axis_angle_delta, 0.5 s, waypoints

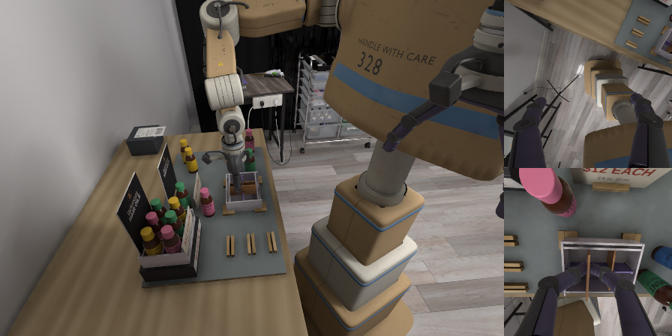R 362 -218 69, -2 -3 -100, -40 -92 4, 0, tips 0 -7 145, 0 7 146. L 242 192 376, 0 0 -100, 0 -100 0, 126, tips 0 75 146, 0 -74 147. Base. Camera 564 300 591, -34 -70 -63, -88 47 -4

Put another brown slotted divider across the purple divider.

right position: 0.0 0.0 -1.2; rotation: 0.16 -0.98 -0.08 0.3; thumb: 0.0 1.2 -0.6; index: 0.0 -1.7 -0.9
left position: 0.0 0.0 0.0
base: 0.0 0.1 0.0
